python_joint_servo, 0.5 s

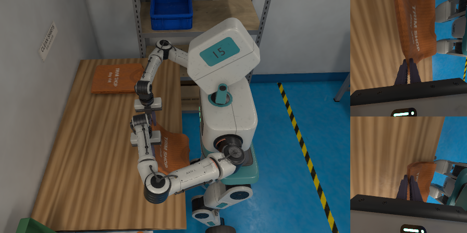R joints 99 35 -91 112 103 -92 -13, 376 -116 941, -8 0 -100, -100 0 8, 7. L joints 101 29 -93 109 104 -90 -10, 376 85 941, -9 0 -100, -100 0 9, 7. Torso joints 327. Base. Camera 252 798 2071, 1 -64 -76, -100 2 -2
right.servo_j([1.725, 0.612, -1.592, 1.960, 1.796, -1.607, -0.223])
right.gripper.move(0.007)
left.servo_j([1.755, 0.514, -1.628, 1.910, 1.822, -1.567, -0.182])
left.gripper.move(0.007)
torso.move(0.327)
base.move(0.000, 0.000, 0.000)

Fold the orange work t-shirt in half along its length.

right.servo_j([1.601, 0.535, -1.635, 1.688, 1.791, -1.608, -0.423])
right.gripper.move(0.000)
left.servo_j([1.628, 0.439, -1.670, 1.640, 1.817, -1.576, -0.382])
left.gripper.move(0.001)
